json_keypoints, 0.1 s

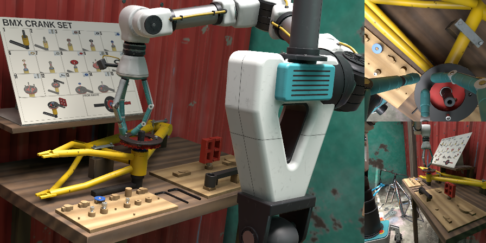R 540 15 170, 0 0 -100, 35 -94 0, 20, tips 0 -16 199, 14 8 199, -14 8 199. Base. Camera -675 800 531, 76 -61 -22, -60 -79 11
{"arm": {"points": [540.0, 15.7, 290.5, 533.4, 34.1, 170.4, 547.1, -3.1, 170.5], "thumb": [0.0, -16.1, 199.5], "index": [13.9, 8.4, 199.4], "middle": [-14.1, 8.3, 199.3]}, "base": [0.0, 0.0, 0.000]}

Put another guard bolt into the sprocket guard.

{"arm": {"points": [512.5, 29.6, 283.8, 497.8, 43.2, 163.7, 527.5, 16.1, 163.8], "thumb": [0.0, -16.2, 199.4], "index": [13.9, 8.5, 199.4], "middle": [-14.0, 8.3, 199.3]}}
